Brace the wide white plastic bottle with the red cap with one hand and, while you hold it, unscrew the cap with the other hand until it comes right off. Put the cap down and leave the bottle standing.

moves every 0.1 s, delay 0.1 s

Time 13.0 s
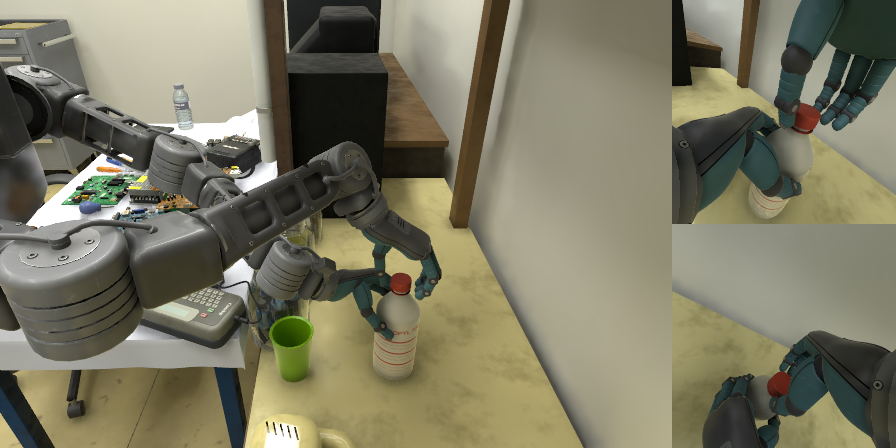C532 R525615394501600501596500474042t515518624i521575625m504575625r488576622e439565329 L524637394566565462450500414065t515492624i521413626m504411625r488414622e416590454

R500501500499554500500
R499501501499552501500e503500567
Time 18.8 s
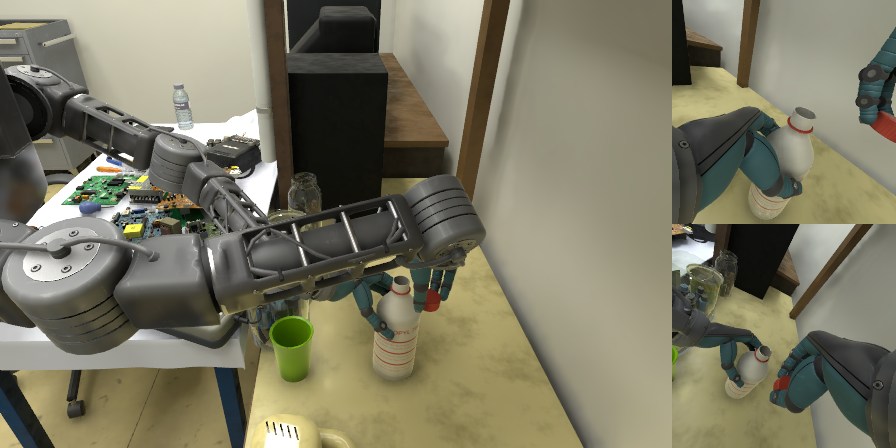C532 R531609375500600500538500593022t518526624i520561625m504564625r488558622e439566331 L524637394566564461450500414065t516492624i521413626m504412625r488415621e417590454

R510526468500520500500
R508532473500520500500t498528490
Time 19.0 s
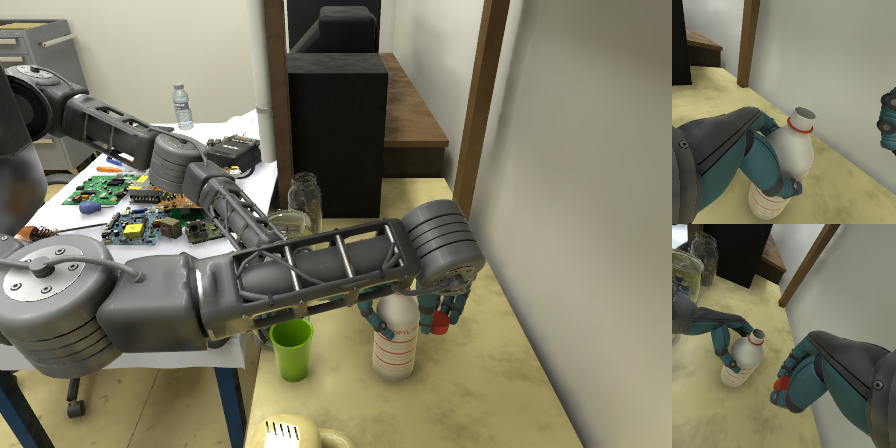C532 R534613368500600500550499586022t517525624i520561625m504564625r488558622e438567326 L524637394566564461450500414065t516492624i521413626m504412625r488415621e417590454

R507536478500520500500
R505539483500520500500
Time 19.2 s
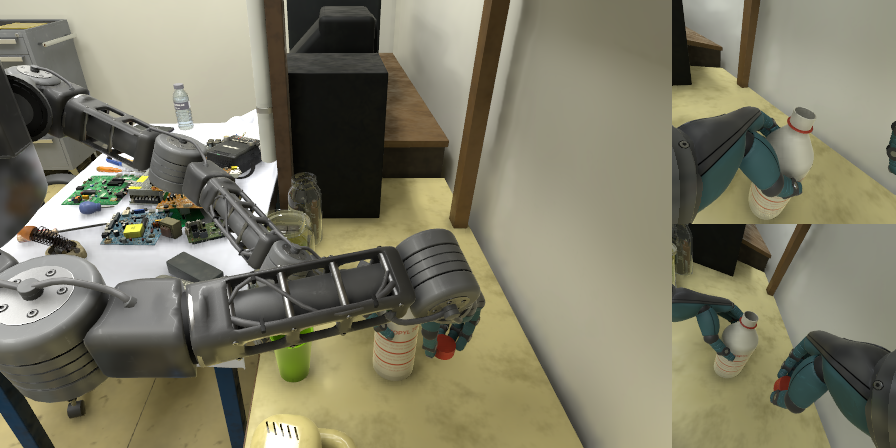C532 R535620363500600501562499578022t517526624i520561625m504565625r488558622e436570322 L524637394566564461450500414065t516492624i521413626m504412625r488415621e417590454

R504541487500520500500 Lt500454488
R502542491500520500500
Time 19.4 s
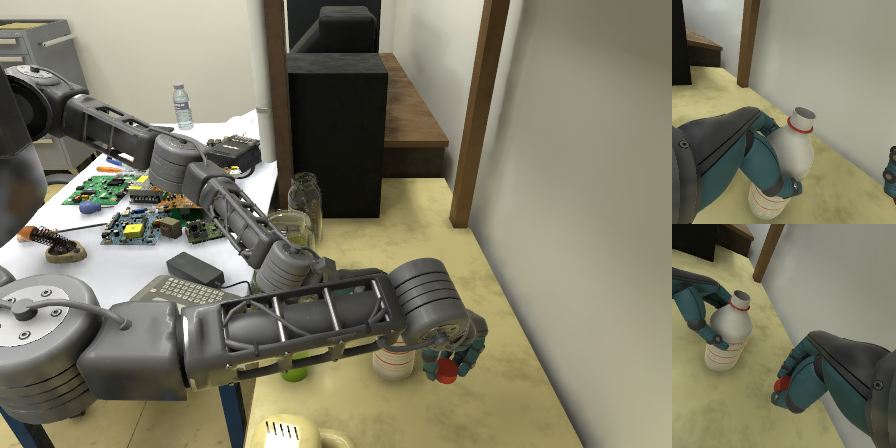C532 R536628360500600501572500569022t516526624i520561625m504565625r488558622e434573319 L524637394566564461450500414065t516492624i521413626m504412625r488415621e417590454

R501544494499519500500e496512496
R500546497499517499500e499513500
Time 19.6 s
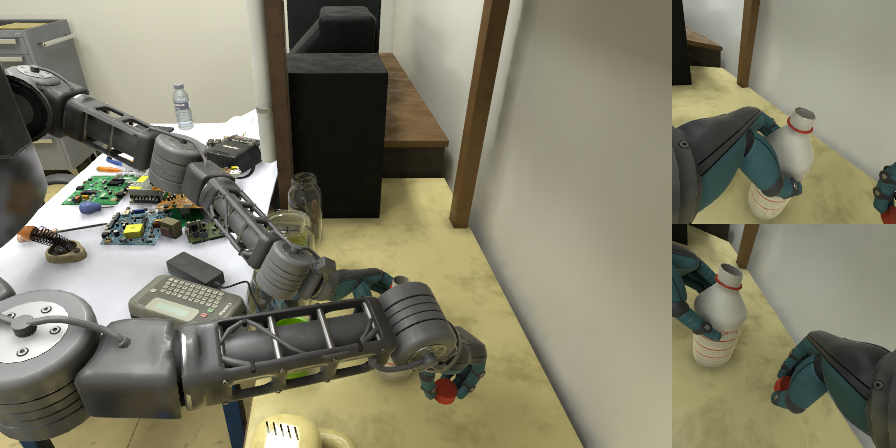C532 R537637358500600501581500558022t516526624i520561625m504565625r488558622e433577318 L524637394566564461450500414065t515492624i521413626m504412625r488415621e417590454

R500546500500512499500e499514505
R499544502500506500500
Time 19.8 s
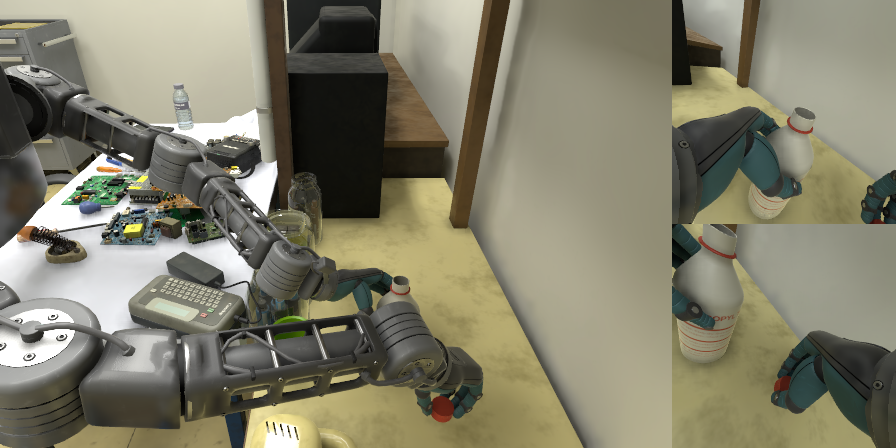C532 R537646357500600500587500549022t516526624i520561625m504565625r488558622e433579317 L524637394566564461450500414065t515492624i521413626m504412625r488415621e417590454

R499537501500502500500
R499531502t498527490m501486493
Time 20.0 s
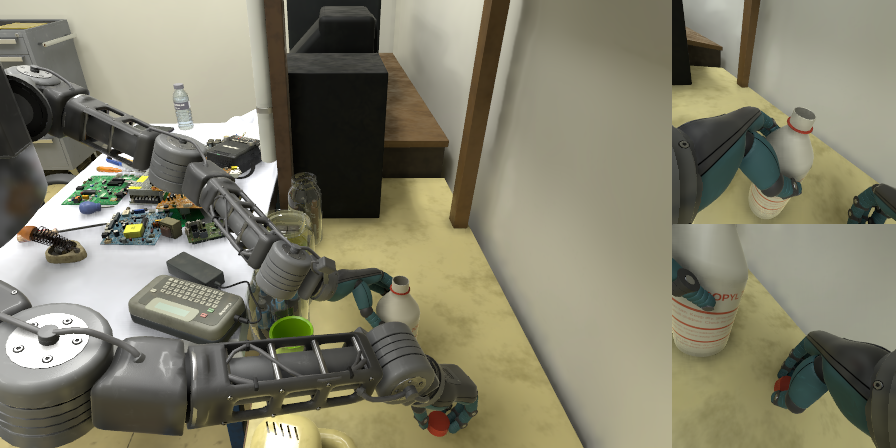C532 R537655358500600500589500546022t516526624i520561625m504565625r488558622e433582319 L523637394566564461450500414065t515492624i521413626m504412625r488415621e417590454

R499523501
R500515502r500497498
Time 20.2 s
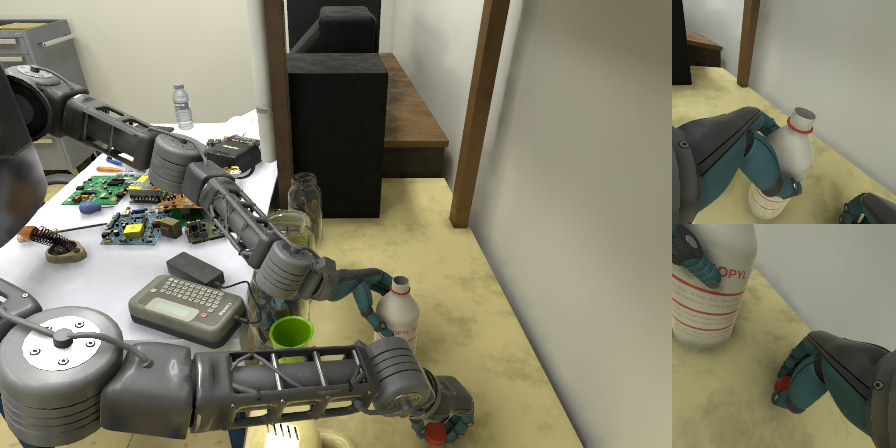C532 R537660358500600500589500546022t515526624i520560625m504565625r488558622e433586322 L523637394566564461450500414065t515492624i521413626m504412625r488415621e417590454

R500510500
R500506500i500489496m501486495r500496498
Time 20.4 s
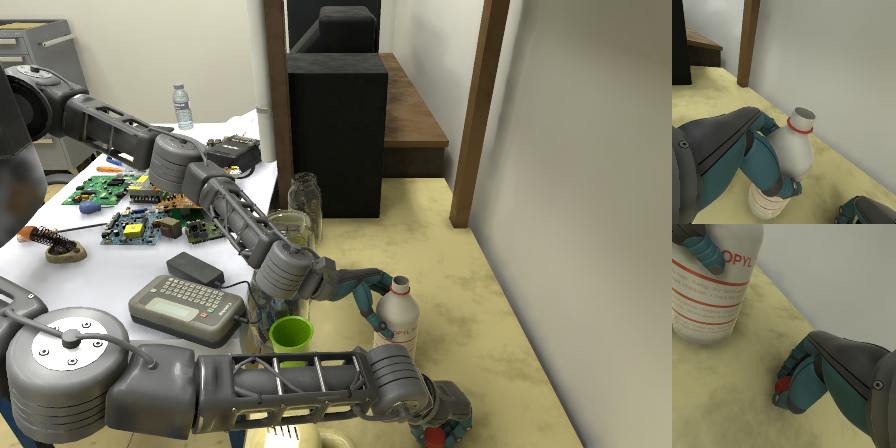C532 R537663358500600500589500546023t514525624i520560625m504565625r487558621e433588324 L524637394566564461450500414065t515492624i521413626m504412625r488415621e417590454

R500504500
Rt501531489i500488495m501485494
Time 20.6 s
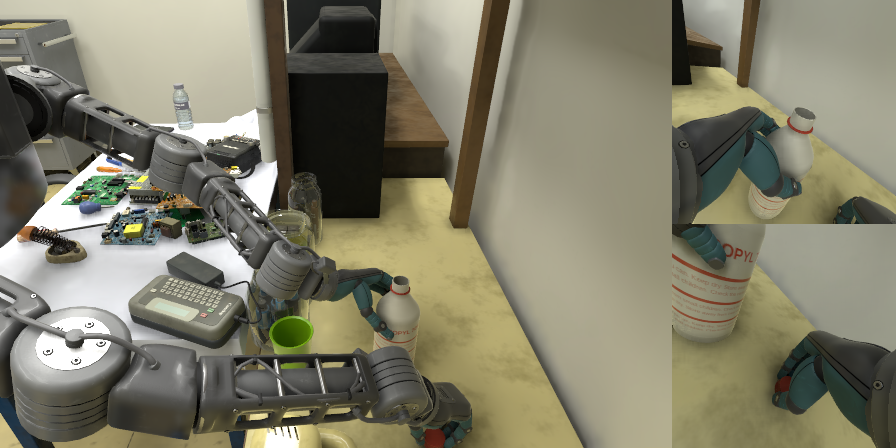C532 R537664358500600500589500546023t514525624i520559624m504565625r487557621e433588325 L524637394566564461450500414065t515492624i521413626m504412625r488415621e417590454

Rt502535486i500486494r501496499
Rt503538484i500484493m501483493
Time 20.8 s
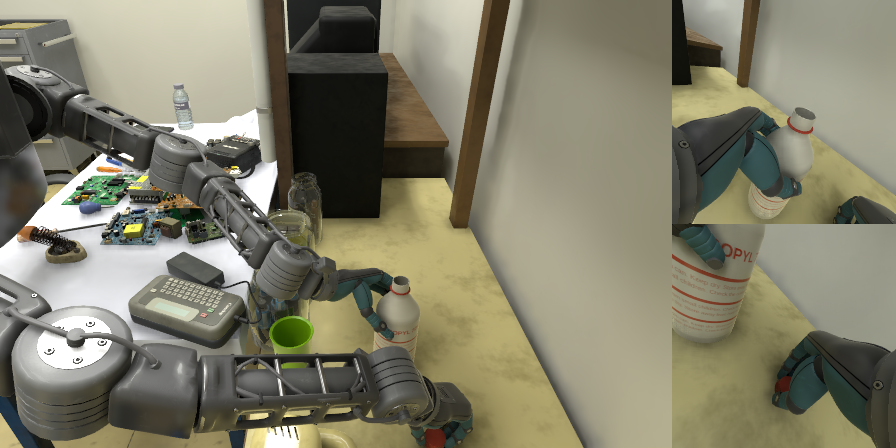C532 R537664358500600500589500546022t514525624i520559624m504565625r487557621e433588325 L524637394566564461450500414065t515492624i521413626m504412625r488415621e417590454

Rt503540483i500483493
Rt502533488i500486495m501486494r500497499 Lt500463493i499521498m501512499r500506500
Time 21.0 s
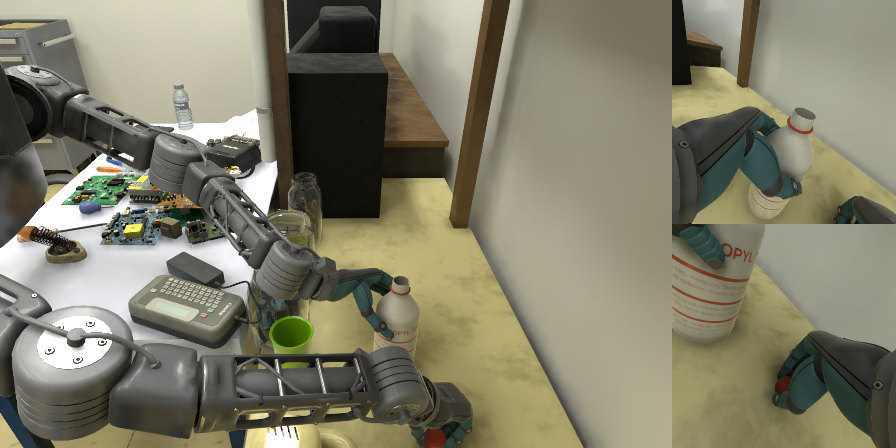C532 R537664358500600500589500546022t514525624i520559624m504565625r487557621e433588325 L524637394566564461450500414065t515492624i521413626m504412625r488415621e417590454

R499502500t500513497i500495498m501494498r500499499 Lt500485499i500508500m500505500r500502500
R498500500t500499500i500501500m500501500r500501500 Lt500501500i500499500m500499500r500499500
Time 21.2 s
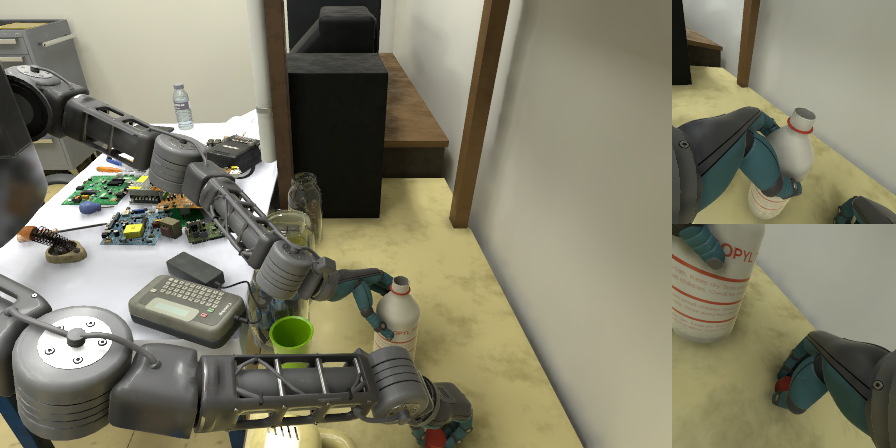C532 R537664358501600500589499546022t514525624i520559624m504565625r487557621e433588325 L524637394566564461450500414065t515492624i521413626m504412625r488415621e417590454

R498500500t500497500i500503500m500503500r500503500 Lt500503500i500497500m500497500r500497500
Rt500496500i500504500m500505500r500505500 Lt500503500i499495500m500495500r500495500
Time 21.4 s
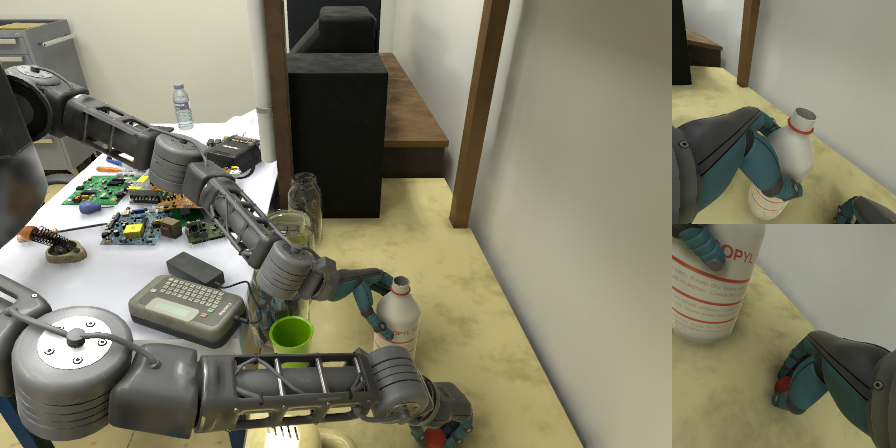C532 R537664358500600500589500546026t514523624i520561625m504566625r487558621e433588325 L524637394566564461450500414069t515495624i521412626m504410625r488414621e417590454

Rt500488499i500518500m500514500r500517500 Lt500515499i499485499m500484500r500484500
R500499500t501487500i501519500m500517500r501515500 L499500500t500519498i500485499m500484500r500487500
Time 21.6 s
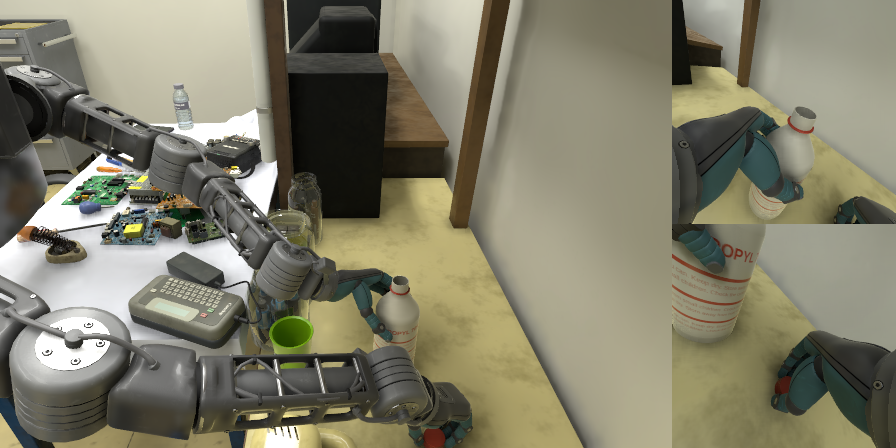C532 R537664358500600500589500546030t514521624i520563625m504569625r487561621e433588325 L523638394566564461450500414074t515497624i521409626m504407625r488410621e417590454

R500495500t501491500m500515500r501512500 L496498502t500512499i500492500m500490500r500490500
R500489499t501499500i501506500m500506500r500509500 L491495505t500502500i500499500m500499500r500496500
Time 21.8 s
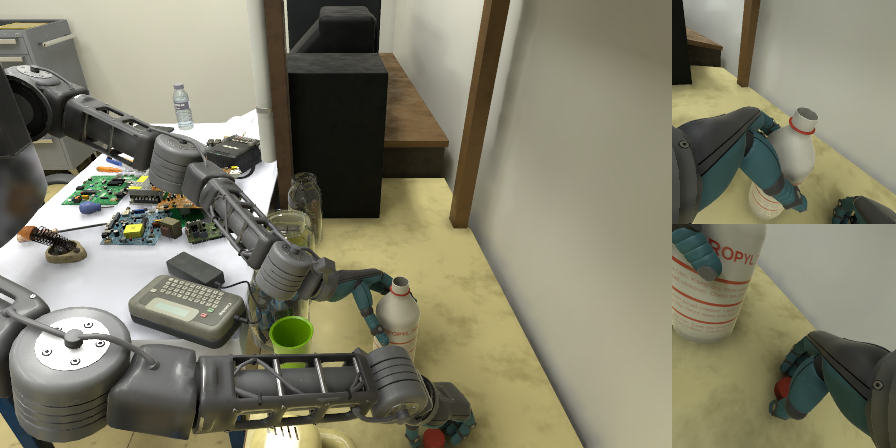C532 R537663358500600500589500546053t514512624i520578625m504581625r488573621e433588325 L523638394566564461450500414096t515512623i521396625m504395626r488399622e417590455

R499479500t500503500i500500501m500498500 L485490510m500503500
R499470501500500499500i500499501m500495501 L478486512m500502500
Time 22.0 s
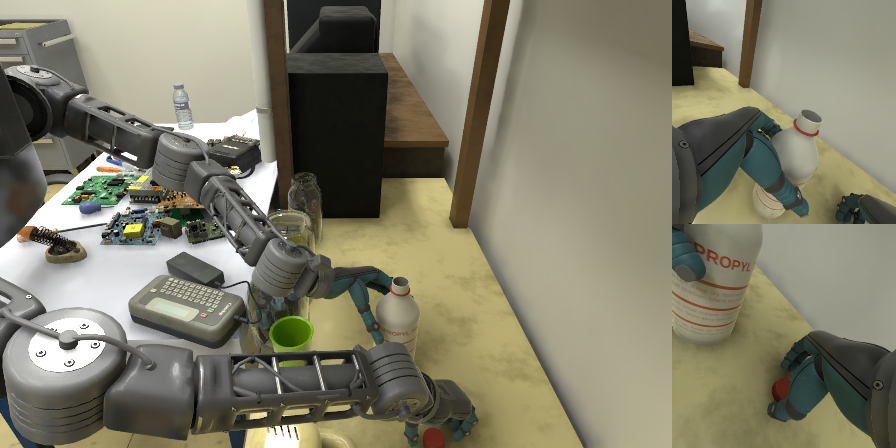C532 R537661358500600500589500546056t515512624i521581625m504584625r488577621e433587323 L521636395566564461450500414096t515512623i521397625m504395626r487397622e417591458

R497462500500500493500m500496500e492478469 L472481516e505498543
R494458499500500487500m500498500 L467478518t500499500e504495544
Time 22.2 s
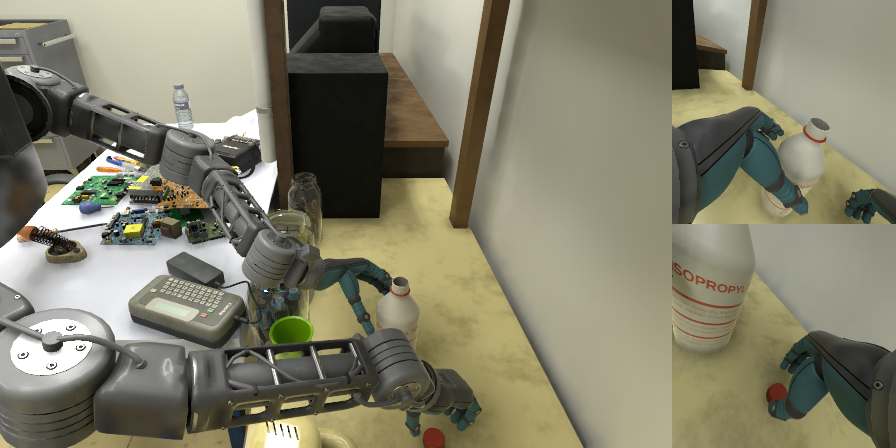C532 R537654358502600500589498546052t515513624i521580626m504581625r487580621e432585320 L516633398566564461450500414096t515510624i521397625m504396625r487397622e418591465

R491456498501500484500 L465475519
R489456499501500483500 L465475518
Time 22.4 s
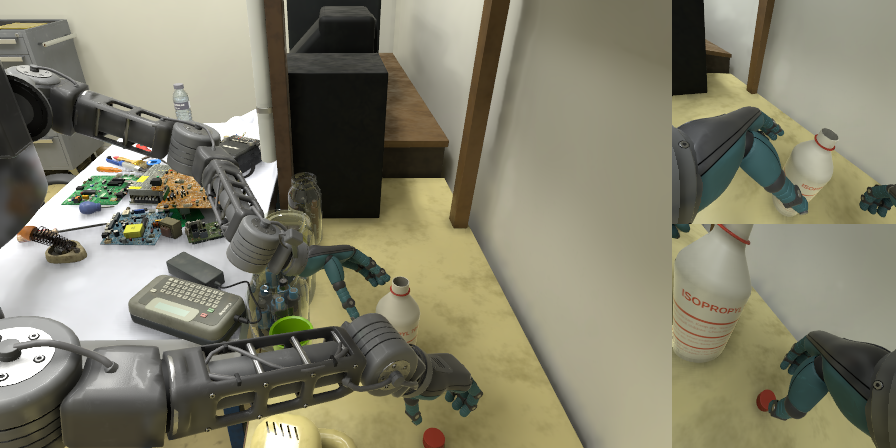C532 R536645358512599500588489546051t515514624i521580626m504580625r487580621e430579312 L510628402566564461450500414096t515510624i521397625m504396625r487397622e419590474

R488457500501500483500 L470476517
R488456501501500483500 L475479515
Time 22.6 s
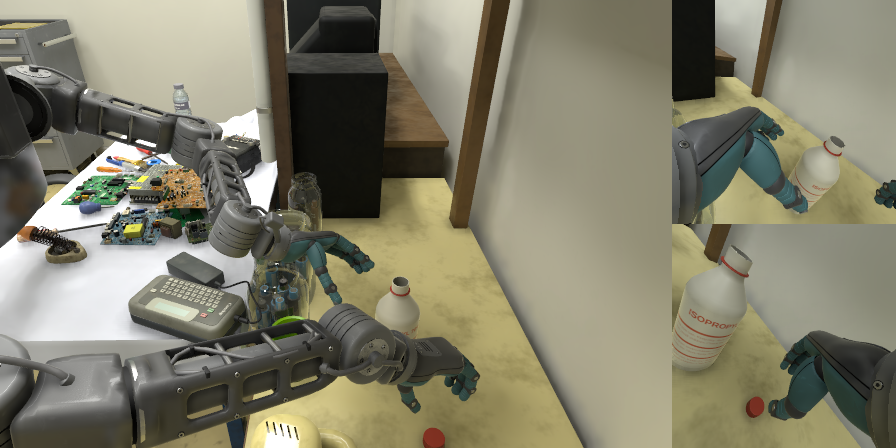C532 R534636358524597501586478546051t515514624i521580626m504580625r487580621e425576304 L503623405566564461450500414096t515509624i521397625m504396625r487397622e419590482

R489461500501500485500 L481483510
R490467500501500487500 L486488507e500494512
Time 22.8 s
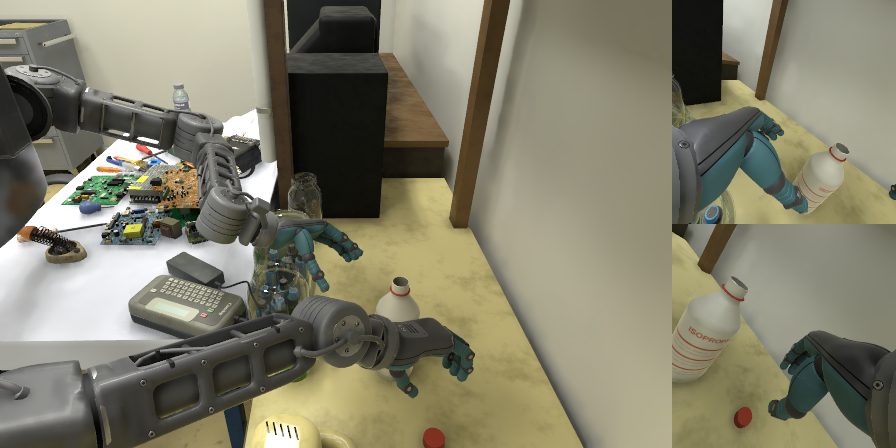C532 R532627358535594501583468546051t515514624i521580626m504580625r487580621e421574298 L498619408566564461450500414096t515509624i521397625m504396625r487397622e418589487

R492476499501500490500 L492494504
R495481500500500493500
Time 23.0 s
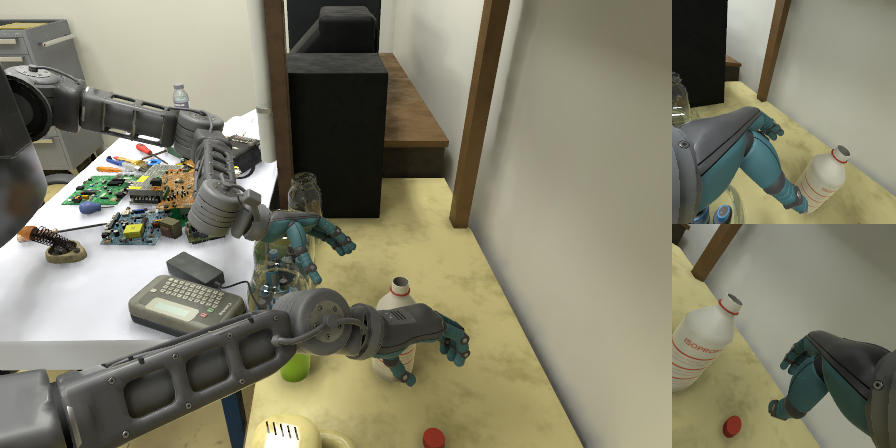C532 R530621358543590502580461545051t515514624i521580626m504580625r487580621e417574294 L495617409566564461450500414096t515509624i521397625m504396625r487397622e418588490

R498490500500500496500
R499496500
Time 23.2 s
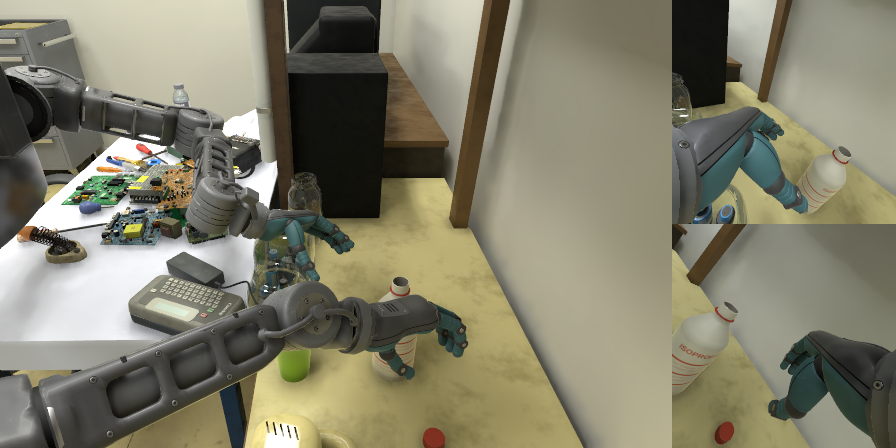C532 R529618358547588502578457545051t515514624i521580626m504580625r487580621e415574292 L495616410566564461450500414096t515509624i521397625m504396625r487397622e418588491

hold
hold
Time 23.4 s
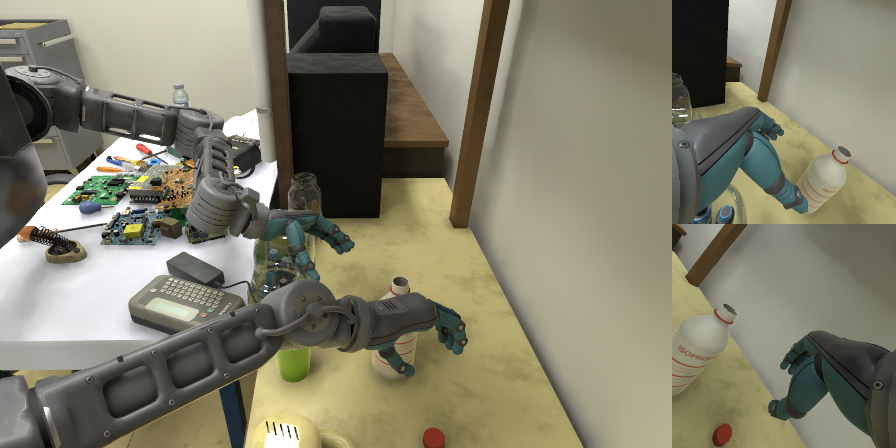C532 R529617358548588502578457545051t515514624i521580626m504580625r487580621e415574291 L495617410566564461450500414096t515509624i521397625m504396625r487397622e418588491

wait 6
L500499500
hold
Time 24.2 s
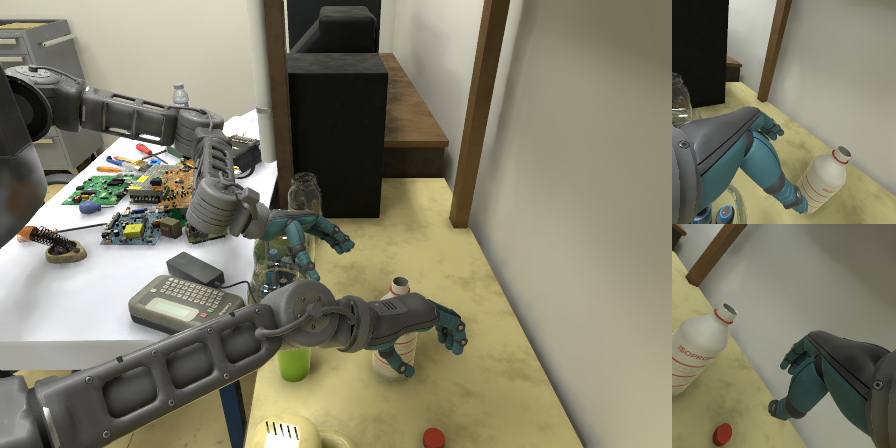C532 R529617358547588502578457545051t515514624i521580626m504580625r487580621e415574291 L495617410566564461450500414096t515509624i521397625m504396625r487397622e418588491

hold
hold
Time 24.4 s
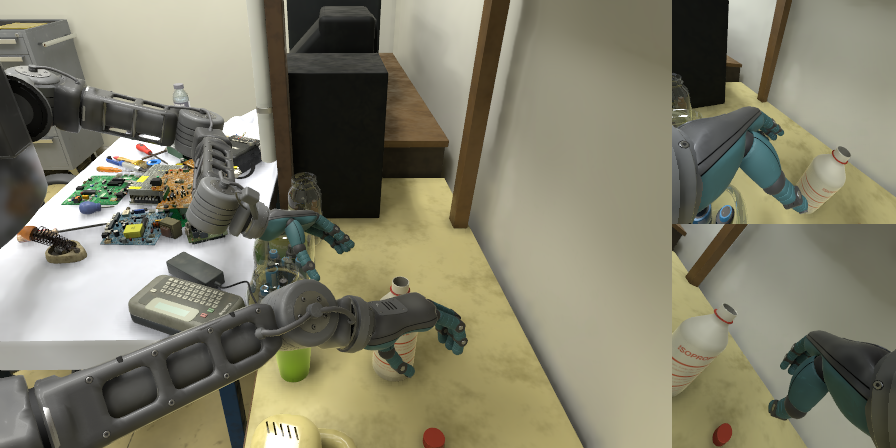C532 R529617358547588502578457545051t515514624i521580626m504580625r487580621e415574291 L495616410566564461450500414096t515509624i521397625m504396625r487397622e418588491

hold
hold
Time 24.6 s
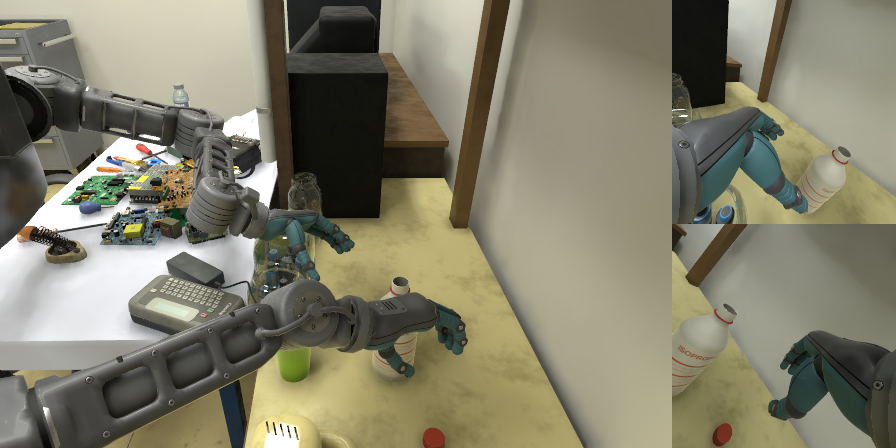C532 R529617358547588502578457545051t515514624i521580626m504580625r487580621e415574291 L495616410566564461450500414096t515509624i521397625m504396625r487397622e418588491

hold
hold
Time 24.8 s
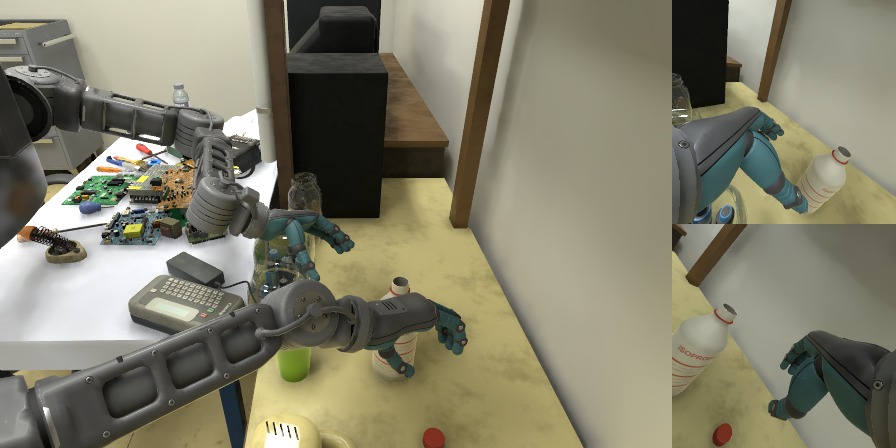C532 R529617358547588502578457545051t515514624i521580626m504580625r487580621e415574291 L495616410566564461450500414096t515509624i521397625m504396625r487397622e418588491

done
